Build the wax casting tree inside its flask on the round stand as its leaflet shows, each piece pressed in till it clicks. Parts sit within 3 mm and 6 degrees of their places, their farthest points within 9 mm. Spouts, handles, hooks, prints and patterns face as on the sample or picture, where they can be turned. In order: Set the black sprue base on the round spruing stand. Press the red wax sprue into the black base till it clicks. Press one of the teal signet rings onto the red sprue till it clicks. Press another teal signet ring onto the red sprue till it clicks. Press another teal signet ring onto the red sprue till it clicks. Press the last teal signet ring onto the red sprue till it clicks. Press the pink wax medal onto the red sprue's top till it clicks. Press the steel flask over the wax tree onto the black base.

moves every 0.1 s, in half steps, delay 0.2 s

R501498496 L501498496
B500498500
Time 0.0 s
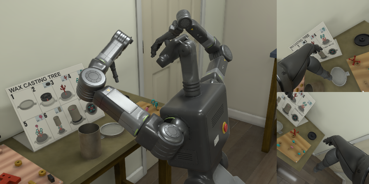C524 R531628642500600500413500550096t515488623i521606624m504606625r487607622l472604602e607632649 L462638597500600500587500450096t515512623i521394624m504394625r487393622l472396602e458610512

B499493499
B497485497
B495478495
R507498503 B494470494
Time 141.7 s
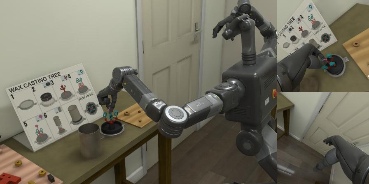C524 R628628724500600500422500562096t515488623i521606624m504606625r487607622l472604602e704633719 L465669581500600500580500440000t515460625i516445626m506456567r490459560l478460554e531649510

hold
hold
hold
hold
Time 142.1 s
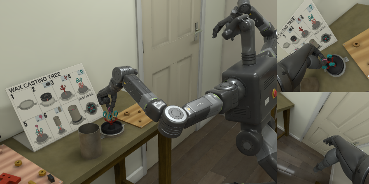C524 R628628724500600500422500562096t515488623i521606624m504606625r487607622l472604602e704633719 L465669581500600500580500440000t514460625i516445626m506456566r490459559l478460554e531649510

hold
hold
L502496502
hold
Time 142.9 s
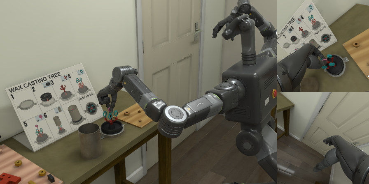C524 R628628724500600500422500562096t515488623i521606624m504606625r487607622l472604602e704633719 L465669581500600500580500440000t514460625i516445626m506456566r490459559l478460554e531649510

hold
L500498500500494500500t502494498r500499499
L500498500500490500500
L502498500500488500500
L502498500500488500500
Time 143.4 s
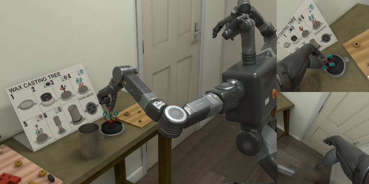C524 R628628724500600500422500562096t515488623i521606624m504606625r487607622l472604602e704633719 L465669581500600500582500443000t515460625i516445626m506456566r490458559l478460554e531649510

L500500500
Lt501495498i501505498
L500502500t500498499i500502499
Lt500501500i500499500
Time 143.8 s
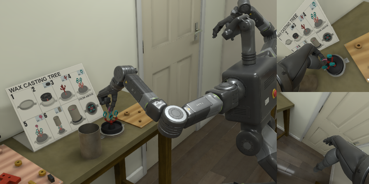C524 R628628724500600500422500562096t515488623i521606624m504606625r487607622l472604602e704633719 L465669581500600500585500447000t515460625i517445626m506456566r490458559l478460554e530649510

Lt500501500i500499500
Lt500502500i500498500
Lt500502500i499497500
Lt500506500i499494500m500500501r500500501l500500501
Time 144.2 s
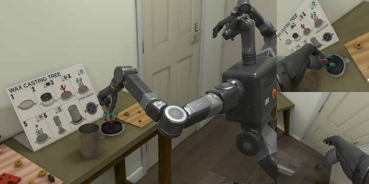C524 R628628724500600500422500562096t515488623i521606624m504606625r487607622l472604602e704633719 L465669581500600500585500447000t515462625i517444626m506456566r490458559l478460554e531649510

Lt501508500i499492500m500500502r500500503l500501502
Li499494500m500500502r500500504l500501504
Lm500500502l501501504
L502498502m500500502r500500502l501500502
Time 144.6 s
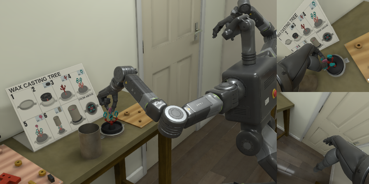C524 R628628724500600500422500562096t515488623i521606624m504606625r487607622l472604602e704633719 L465669581500600500585500447009t515470625i516436626m506456568r490458561l478461556e531649510

Lm500500502r500500502l501500502
Lm500500502l500500501
Lm500500502
Li500501500m500500502r500501501
L500496500m500500502
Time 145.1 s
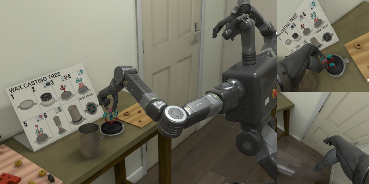C524 R628628724500600500422500562096t515488623i521606624m504606625r487607622l472604602e704633719 L465669581500600500585500447010t515471625i515435626m506456571r490458564l479461559e531649510

L500494498t500502500i500499500m500500502r500501501
L499482494t500507500i500493500m500500502
L496470487t500513500i500487500
L483464460500504500500t500516500i500483500
L472466432500508500500t500517500i500483500
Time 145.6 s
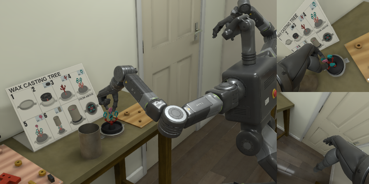C524 R628628724500600500422500562096t515488623i521606624m504606625r487607622l472604602e704633719 L465667581500600500585500447016t515475625i515431626m506456574r490460566l479461559e530649510

L462474405500510500500t500518499i500483499
L458482392500512500500t500518499i500483499
L453490386500514500500t500518498i500483498
L453496386500516500500
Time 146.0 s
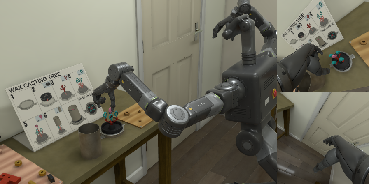C524 R628628724500600500422500562096t515488623i521606624m504606625r487607622l472604602e704633719 L459662567500600500582500443049t515497625i515409625m506457574r490460566l479461559e533648508

L456500394500514500500
L462502405498510502500
L472502432498506502500i500499500
L483502458
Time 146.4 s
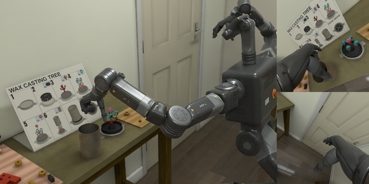C524 R628628723500600500422500562096t515488623i521606624m504606625r487607622l472604602e704633719 L450661545501600501576500435071t515512623i515395624m506457574r490460566l479461559e532648508

L491500481
L497498492
L499496496
hold
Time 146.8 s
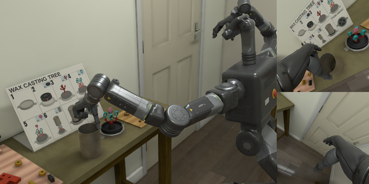C524 R628628723500600500422500562096t515488623i521606624m504606625r487607622l472604602e704633719 L447662537500600500575500434072t515512623i515394624m506457574r490460566l479461559e531647509

hold
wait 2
Li501500500m500500501
Li503500500m499499514
Li506500500m498485536
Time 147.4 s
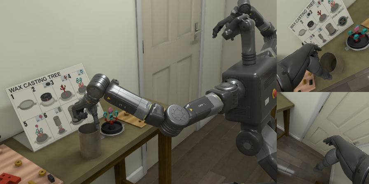C524 R628628723500600500422500562096t515488623i521606624m504606625r487607622l472604602e704633719 L447662537500600500575500434071t515512623i515394624m506457574r490460566l479461559e531647509

Li507498500m499453547
Lm501442534
Lm502458512
Lm501478500
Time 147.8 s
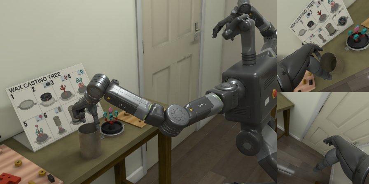C524 R628628723500600500422500562096t515488623i521606624m504606625r487607622l472604602e704633719 L447662537500600500575500434091t515512623i523396625m505415625r490460566l479461559e531647509

hold
Lm500496500
hold
hold
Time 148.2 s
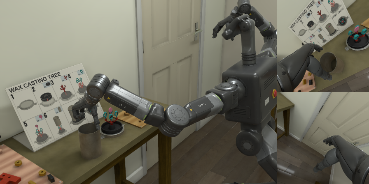C524 R628628723500600500422500562096t515488623i521606624m504606625r487607622l472604602e704633719 L447662537500600500575500434096t515512623i523394624m506394625r490460566l479461559e531647509

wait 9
L502506502
L502514502
L500526500
L500532502
L500536502
L502534500
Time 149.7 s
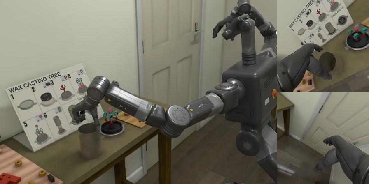C524 R628628723500600500422500562096t515488623i521606624m504606625r487607622l472604602e704633719 L447666537500600500575500434096t515512623i523394624m506394625r490460566l479461559e533648507

L502526500
L502518502
L500510502
hold
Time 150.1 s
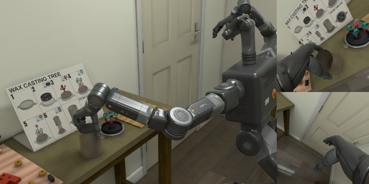C524 R628628723500600500422500562096t515488623i521606624m504606625r487607622l472604602e704633719 L447672537500600500575500434096t515512623i523394624m506394625r490460566l479461559e535649505

hold
Lt500492501m500503500
Lt500490501m500506500
Lt500491501
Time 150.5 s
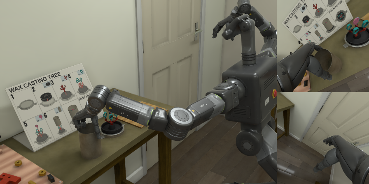C524 R628628723500600500422500562096t515488623i521606624m504606625r487607622l472604602e704633719 L447673537500600500575500434096t515510623i523394624m506395625r490460566l479461559e535649505

Lt500499500m500506500
Lm500506500
Lm500506500
Lt499497500m500501500
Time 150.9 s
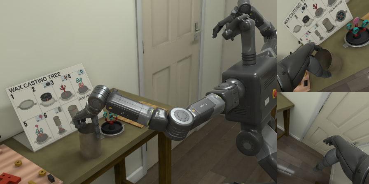C524 R628628723500600500422500562096t515488623i521606624m504606625r487607622l472604602e704633719 L447673537500600500575500434092t516505624i523394624m506403625r490460566l479461559e535649505

Lt500480502i500508503m500507501r500500499l500499499
Lt501463499i499517504m500516499r500500497l501499498
Lt502452495i499523505m500523498l501500497
L500498502t502453494m500524497r500500497l501500497
Lr500500497
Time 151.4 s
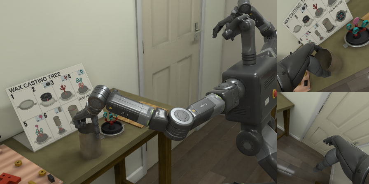C524 R628628723500600500422500562096t515488623i521606624m504606625r487607622l472604602e704633719 L447673537500600500575500434085t516501624i524397625m506404625r490460563l479461557e535649505

Lr500500497l500500498
Lr500500497l500500498
hold
Lr500499497l500499498
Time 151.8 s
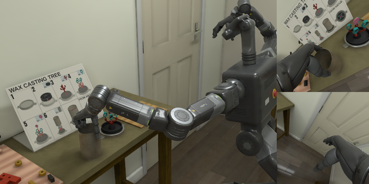C524 R628628723500600500422500562096t515488623i521606624m504606625r487607622l472604602e704633719 L447673537500600500575500434086t515501624i524396625m506404625r491460560l479461554e535649505

L500494502
L500488502
L501472506t504454494i497521504r499499499l500499499
L506450511
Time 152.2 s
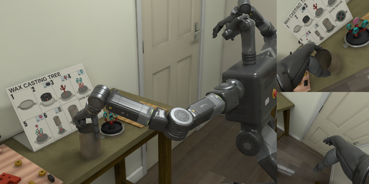C524 R628628723500600500422500562096t515488623i521606624m504606625r487607622l472604602e704633719 L447673537500600500575500434086t515501624i525396625m506404625r491459557l479460552e535649505

L509426519500502500500
L514408526m500522497r500499499l500499499e476484526
L515398532500502500500
L515398532
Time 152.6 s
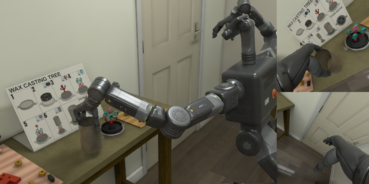C524 R628628723500600500422500562096t515488623i521606624m504606625r487607622l472604602e704633719 L448661540500600500574500433086t516501624i524395625m505404625r490458556l478458551e531647509

L514400534500502500500
L516400536500504500500
L520404545
L525412555
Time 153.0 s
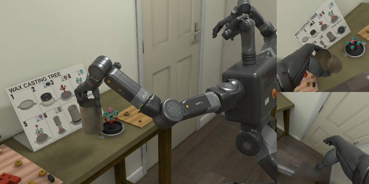C524 R627628723500600500422500562096t515488623i521606624m504606625r487607622l472604602e704633719 L450642546500600500573500432086t516501624i523395625m505404625r490457556l478458551e525641518

L532432568500504500500
L538460581e491488520
L539488591500504500500e497506505
L539512591
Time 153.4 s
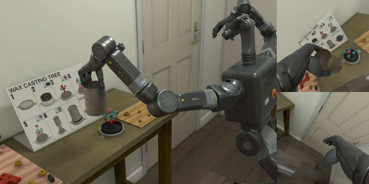C524 R627628724500600500422500562096t515488623i521606624m504606625r487607622l472604602e704633719 L456630558500600500572500430086t516501624i523395625m505404625r490457556l478458551e522636525

L539526587500502500500
L537534577500502500500
L531530562
L521522543
